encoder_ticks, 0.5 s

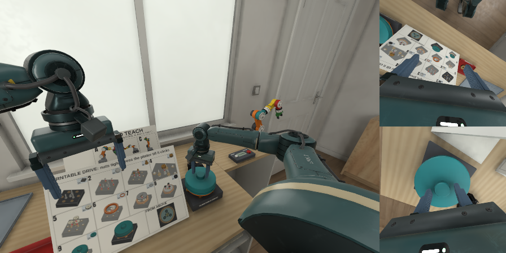R joints 66 74 -71 95 83 -86 86, 434 -435 123, 0 1 -100, 91 42 0, 54. L joints 110 2 -82 78 -72 102 -100, 412 -65 356, 0 0 -100, 0 100 0, 110. Torso joints 393. Base. Camera 98 -62 576, 68 -62 -40, -67 -74 0
2797,2891,1243,3134,2998,1065,3024,54,3301,2070,1111,2940,1233,3205,908,110,393,0,0,2048

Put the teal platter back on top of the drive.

2837,2975,1293,3298,3055,980,3107,70,3300,2070,1111,2940,1232,3205,908,110,393,0,0,2048
